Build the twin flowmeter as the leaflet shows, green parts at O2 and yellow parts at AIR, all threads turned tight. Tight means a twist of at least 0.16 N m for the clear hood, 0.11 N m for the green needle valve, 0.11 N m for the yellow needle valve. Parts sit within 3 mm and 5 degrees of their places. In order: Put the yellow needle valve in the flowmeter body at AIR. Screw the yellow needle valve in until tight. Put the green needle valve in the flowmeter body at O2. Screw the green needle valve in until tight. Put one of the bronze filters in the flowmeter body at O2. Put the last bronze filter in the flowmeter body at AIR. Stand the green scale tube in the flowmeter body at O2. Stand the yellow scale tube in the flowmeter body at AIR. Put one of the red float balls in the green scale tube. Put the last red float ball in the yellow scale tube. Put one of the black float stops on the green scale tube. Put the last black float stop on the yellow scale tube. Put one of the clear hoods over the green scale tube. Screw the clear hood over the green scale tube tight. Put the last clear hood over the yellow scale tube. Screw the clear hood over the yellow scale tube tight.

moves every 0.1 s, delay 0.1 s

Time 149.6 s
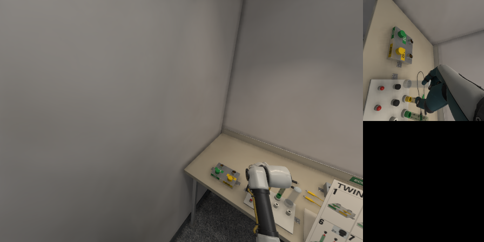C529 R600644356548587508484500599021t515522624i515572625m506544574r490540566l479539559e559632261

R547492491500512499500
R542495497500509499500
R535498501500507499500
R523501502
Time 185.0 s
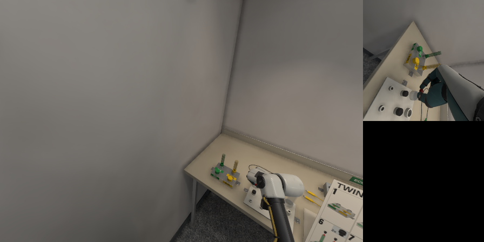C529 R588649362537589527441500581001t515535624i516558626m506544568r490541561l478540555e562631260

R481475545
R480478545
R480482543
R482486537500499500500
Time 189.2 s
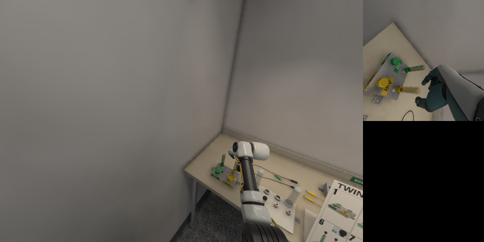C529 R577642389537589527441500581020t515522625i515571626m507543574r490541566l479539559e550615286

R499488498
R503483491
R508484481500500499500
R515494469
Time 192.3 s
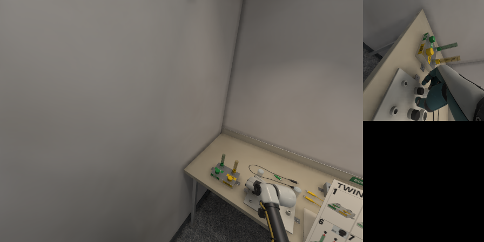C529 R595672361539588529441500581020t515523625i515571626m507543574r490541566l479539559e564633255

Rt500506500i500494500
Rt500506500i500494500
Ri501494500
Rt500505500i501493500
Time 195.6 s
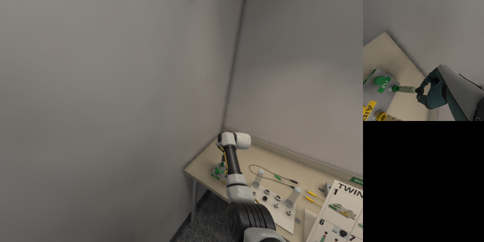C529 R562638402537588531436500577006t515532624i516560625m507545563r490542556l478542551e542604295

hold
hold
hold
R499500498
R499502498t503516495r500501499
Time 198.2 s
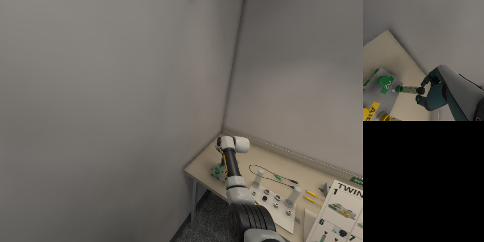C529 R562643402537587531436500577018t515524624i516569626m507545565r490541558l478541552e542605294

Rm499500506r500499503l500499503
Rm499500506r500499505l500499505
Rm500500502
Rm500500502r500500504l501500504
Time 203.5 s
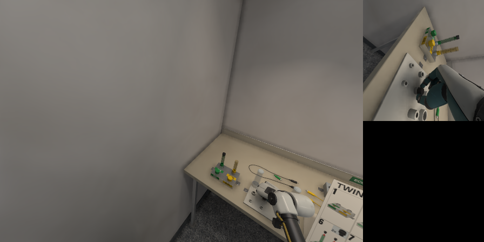C529 R605671352539587529441500581008t515529625i516560626m506544574r490540566l479539560e573632247

Rt501515495i502485494m500500497r500500497l501500497
Rt501516495i502484494l501500497
Rm500500497r500500497l501500497
Rm500500497r500500497
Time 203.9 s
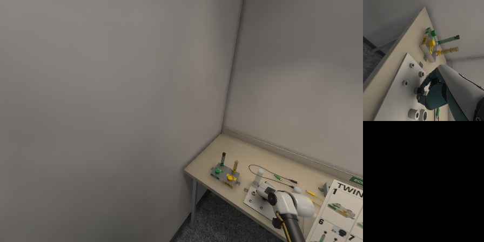C529 R605672352539587529441500581006t515531624i516560625m506544571r490540562l479539556e573633246

Rt502515495m500500497l500500498
Rm500500497r500500497l500500498
hold
Rt502515496m500500497r500501497l500501498
R499497499
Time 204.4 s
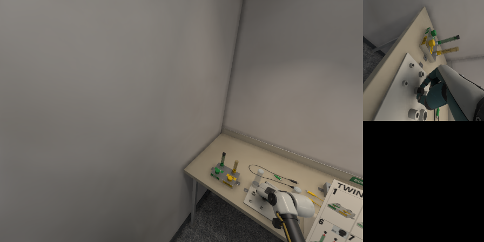C529 R605672352539587529441500581006t515531624i516560625m507544567r490540559l479539553e573633246

R499493499m500500497l500501498
R499487500
R497477502m500500497r500501499l500501499
R494468505
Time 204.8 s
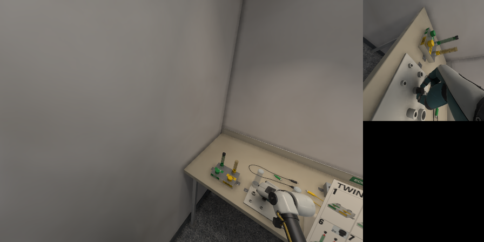C529 R605669352540587529441500581006t515531624i516560625m507545564r490541557l478541551e574632247

R488462514
R482460523r499501499l500501500
R476462530
R473467533
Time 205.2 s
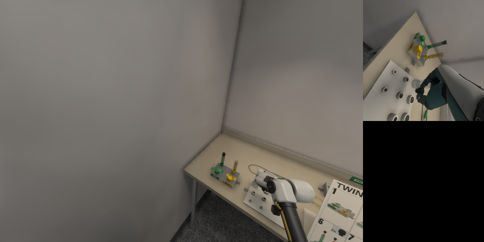C529 R599653359540587529441500581006t515531624i516560625m507544562r490542556l478542551e569630258

R472471535
R471473536
R470476537500500500500
R471479536
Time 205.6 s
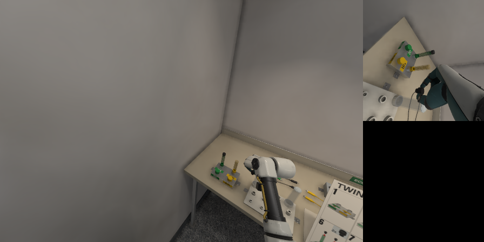C529 R588642375539587529441500581006t515531624i516560625m507544562r490542556l478542551e558623275

R473484533
R477489527
R485496517
R491501509
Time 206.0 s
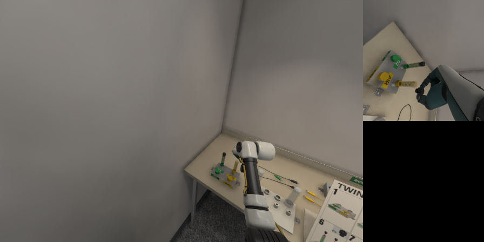C529 R578637388539588528441500581006t515531624i516560625m507545562r490542556l478542551e550615285

R496502503
hold
hold
hold
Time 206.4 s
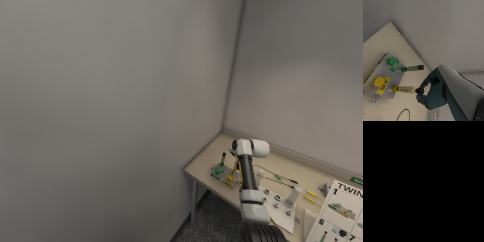C529 R577638390539587528441500581006t515531624i516560625m507545562r490542556l478542551e550615286

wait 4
R499499498
R498500498
R498502499
R498502499
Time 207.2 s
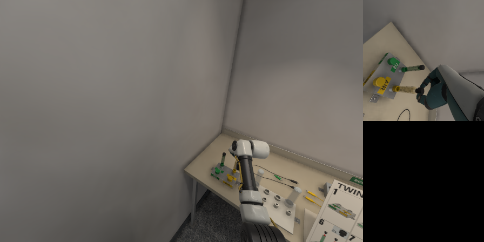C529 R577639389539587528441500581006t515531624i516560625m507545562r490542556l478542551e549615286

R499503499
R499503499
R499503499
R499503499
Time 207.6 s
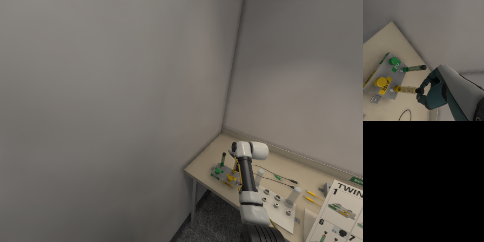C529 R577641389539587528441500581006t515531624i516560625m507545562r490542556l478542551e549616285

R499502499
R499502499
R499502499
hold
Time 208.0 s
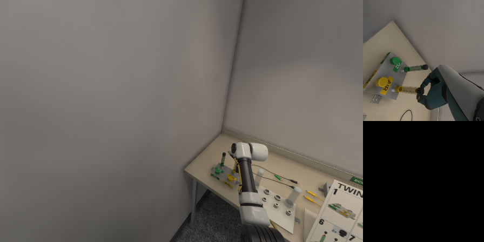C529 R577642389539587528441500581006t515531624i516560625m507545562r490542556l478542551e549616285

hold
hold
hold
hold
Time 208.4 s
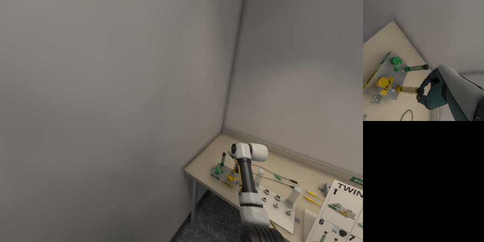C529 R577643389539587529441500581006t515531624i516560625m507545562r490542556l478542551e549616285

hold
hold
hold
hold
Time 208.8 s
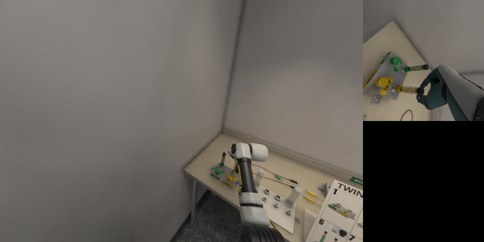C529 R577643389539587528441500581006t515531624i516560625m507544562r490542556l478542551e549616285

hold
hold
hold
hold
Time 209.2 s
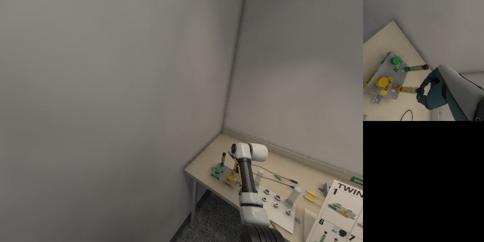C529 R577643389539587528441500581006t515531624i516560625m507544562r490542556l478542551e549616285

hold
hold
hold
hold
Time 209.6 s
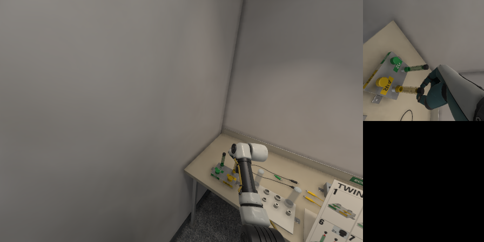C529 R577643389539587528441500581006t515531624i516560625m507545562r490542556l478542551e549616285

hold
hold
hold
hold
hold
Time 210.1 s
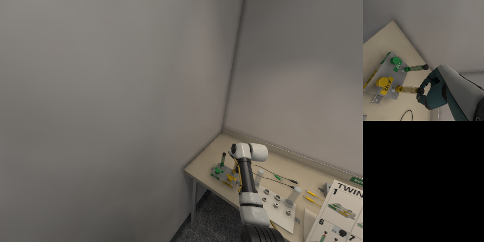C529 R577643389539587528441500581006t515531624i516560625m507545562r490542556l478542551e549616285

hold
hold
hold
hold
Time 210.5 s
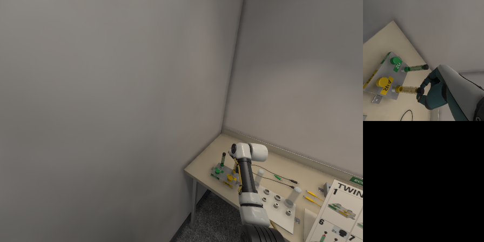C529 R577643389539587528441500581006t515531624i516560625m507545562r490542556l478542551e549616285

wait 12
Rt503516495i503485495m500501500r500501500
hold
hold
hold
hold
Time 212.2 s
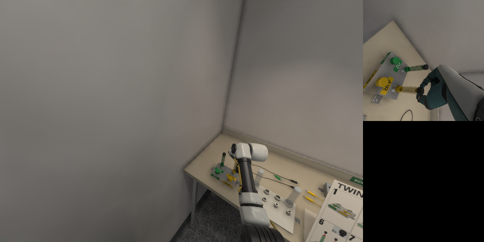C529 R577642389539587529441500581007t516531624i517560626m507545562r490543556l478542551e549616285

hold
hold
Rt501510497i501490497
Rt500502499i500498499
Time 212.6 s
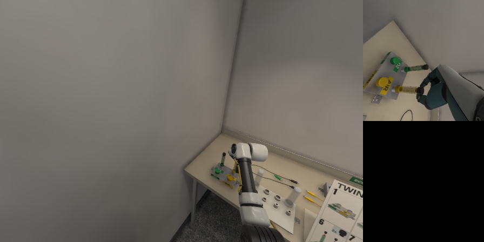C529 R577642389539587529441500581007t516531624i517560626m507545562r490543556l478542551e549616285

Rt500498500i500501500
Rt500497500i500503500
Rt500494500i500508500m500500501r500500501l500500501
Rt500484500i500518499m500499505r500498503l501498503
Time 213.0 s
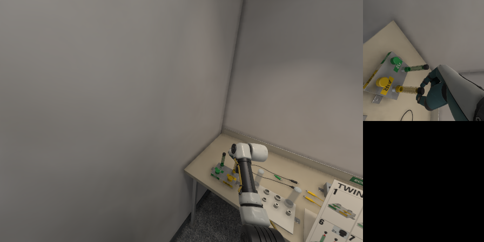C529 R577643389539587528441500581012t516527624i516564626m507545563r490543556l478542551e549616285

Rt500488500i499514499m500499506r500497504l501497504
Rt500493500i499508500m500500506r500497504l500499504
Rm500500506r500499506l500500502
Rm500499505l500500502
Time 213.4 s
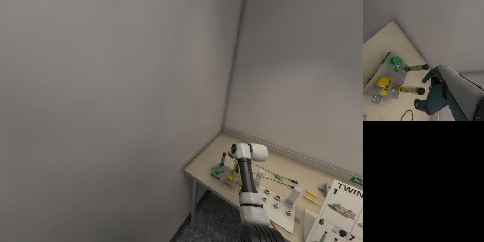C529 R577643389539587528441500581030t515516624i515578625m507545570r490539562l478540556e549616285

hold
Rm499499502r500500502l500500502
R499496499l501500502
R499491499500500501500m500500501
R500486498499502502500
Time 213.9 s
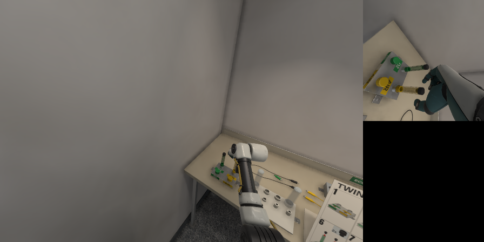C529 R577642389539588528441500581029t516516624i515578626m506543574r490540566l478540558e549616285

R504479497498505504500r500501500l500499501
R509477494498509507500
R517480490497512510500
R522487487496514511500
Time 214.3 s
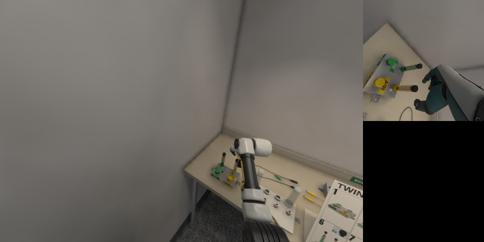C529 R580635387534591523449498586030t516516624i515578626m506543574r490540566l478539559e553614286

R524492487496515511500
R523496486496515511500
R523498486496515511500
R523501486496515512500
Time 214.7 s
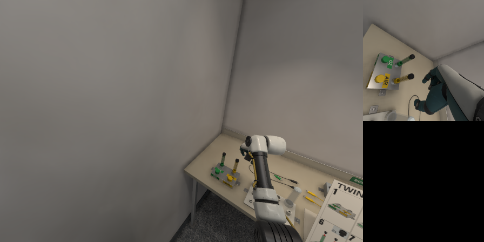C529 R589633381522597511469496595030t516516624i515578626m506543574r490540566l478539559e561613285

R524503486496514512500
R524505486496514511500
R522507487497513509500
R518508488498510508500
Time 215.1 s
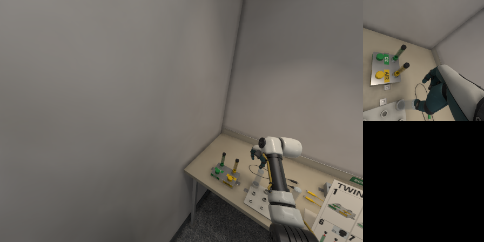C529 R599635376507600503490498600030t516516624i515578626m506543574r490540566l478539559e570612282

R511508492498507505500
R506506495499504503500
hold
hold
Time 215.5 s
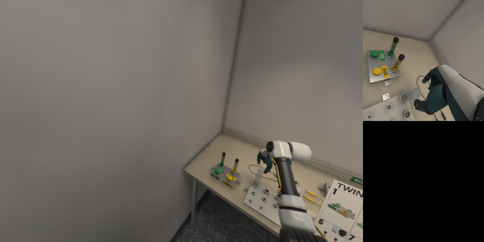C529 R604639373500600500499500600030t516516624i515578626m506543574r490540566l478539559e573613280

hold
R499504500
R499510500500500499500
R498515499
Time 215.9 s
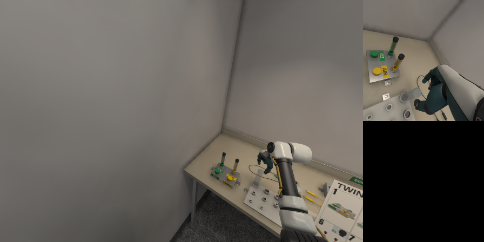C529 R604640373500600500499500600030t516516624i515578626m506543574r490540566l478539559e572613280

R498516499
R498514499
R499509499
R499503500
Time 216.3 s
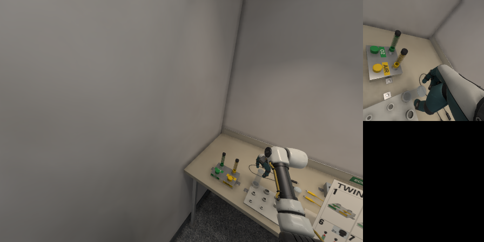C529 R604647373500600500499500600030t516516624i515578626m506543574r490540566l478539559e571614279

hold
hold
hold
Rt500505500i500495500
hold
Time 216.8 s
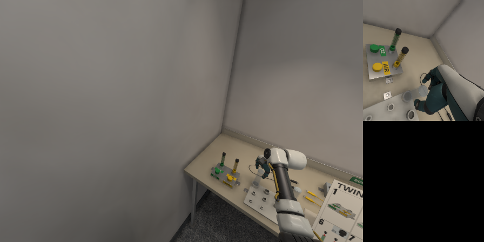C529 R604648373500600500499500600028t516517624i515577626m506543574r490540566l478539559e571614279

Ri500494500
Rt500504500i500494500
Rt499503500i499494500
Rt499503500i499494500
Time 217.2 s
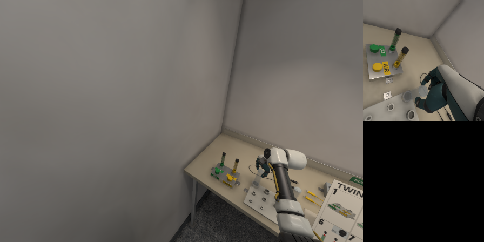C529 R604648373500600500499500600019t515522624i515569626m506543574r490540566l478539559e571614279

Rt500504500i500494500
Rt500504500i501493500
Rt500501500i500498499
Rt500505499i501493498m500500499r500500499
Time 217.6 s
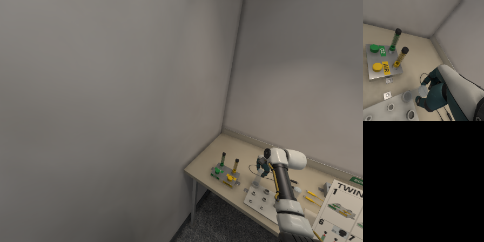C529 R604648373500600500499500600015t515524625i515565626m507543574r490540566l478539559e571614279

Rt501513497i502487496m500500497r500500497l501501498
Rt502518495i503483494l501501497
Rm500500497r500500497
Rt501518495i502483494m500500497r500500497l501500498
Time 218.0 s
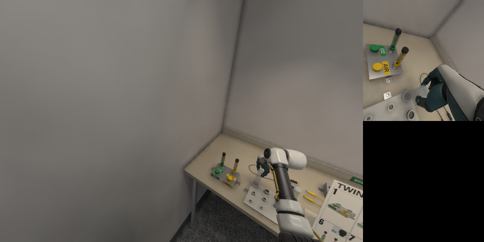C529 R604648373500600500499500600013t515525624i516563625m507544571r490540563l479540557e571614279

Rm500500497r500500497l501500498
Ri503483495m500500497r500500497l500500498
hold
Rm500500497r500501497l500500498
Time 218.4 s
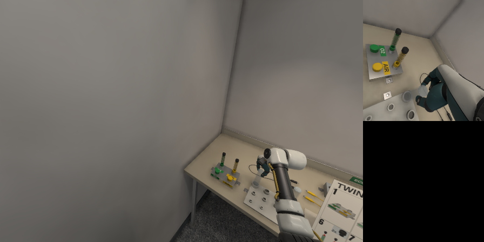C529 R604648373500600500499500600013t515526624i515563626m507544568r490540560l479540554e571614279

R498495499
R498490499m500500497r500501498l500501498
R498480499500501500500
R498469500500502500500t502517496m500501498r500501498l500501499
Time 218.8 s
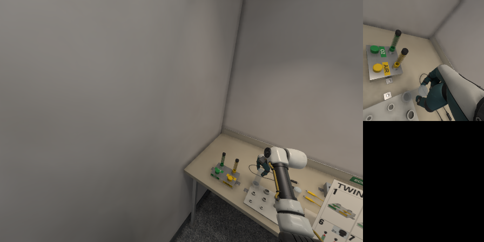C529 R603644373500600500500500600013t515526624i516563626m507544565r490541557l478541552e571614279

R496459502500503500500
R492451504500503500500
R486448508500504500500
R480450512499504500500
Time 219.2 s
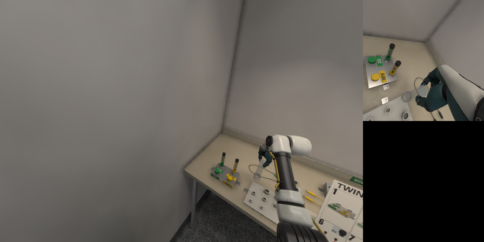C529 R601626375500600500505500600014t515525624i516563626m507545564r490542556l478541552e570608285

R473455517499505500500
R467461521500505500500
R461470525500505500500
R458477528500505499500
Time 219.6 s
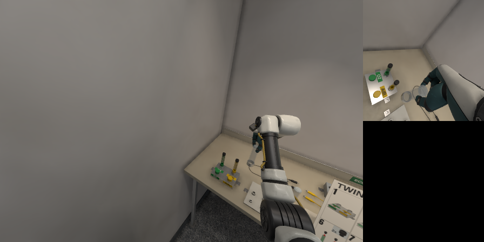C529 R588610384500600500512500599014t516526624i516563626m507545564r490542556l478541552e559598296

R456485529500505499500
R456491529500504500500
R458498528501504500500
R464502524501503500500
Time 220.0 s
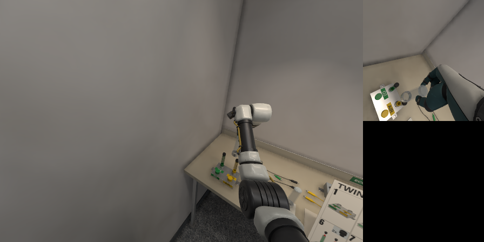C529 R570607397500600499519501598014t516526624i516563626m507545564r490542556l478541552e547587303

R473505517
R484506509501501499500
R492505503
R497502500500501500500
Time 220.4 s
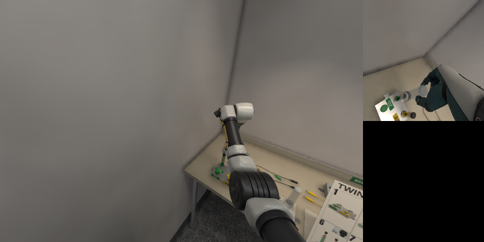C529 R563610402501600500520500598014t516526624i516563626m507545564r490542556l478541552e542583304

hold
hold
R498499500
R497501501500500499500
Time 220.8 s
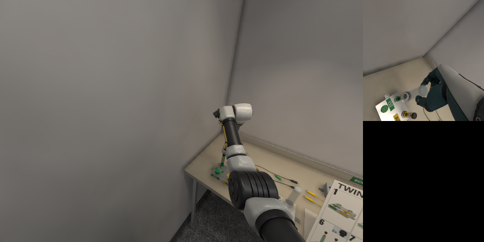C529 R563610403500600499521501598014t516526624i516563626m507545564r490542556l478541552e542583304

R498502501500500498500
R498504501
R499508500
R499513499
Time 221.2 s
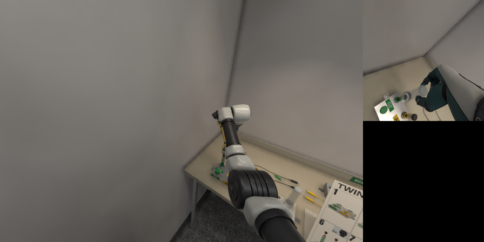C529 R563613404502600499521500598014t516526624i516563626m507545564r490542556l478541552e541583304

R499522498
R499527498
R499531498
R499531499
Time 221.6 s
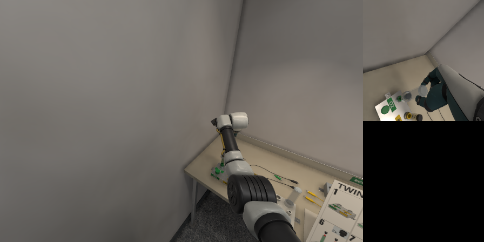C529 R563624404502600499521500598014t516526624i516563626m507545564r490542556l478541552e541587303

R498528499
R498522499
R499515498
R499510498
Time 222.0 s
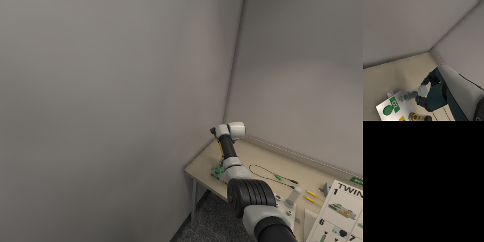C529 R563635404502600499521500598014t516526624i516563626m507545564r490542556l478541552e541590302

R499505499
R499503499
R499501499
R498502498
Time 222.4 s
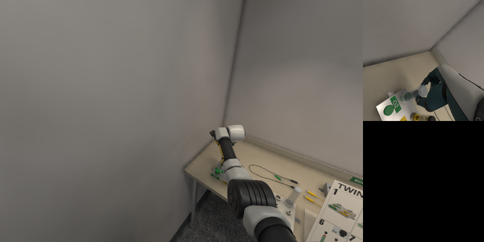C529 R563637404502600499521500598014t516526624i516563626m507545564r490542556l478541552e542589302

R498502498
R498503498
R499503499
R499504499
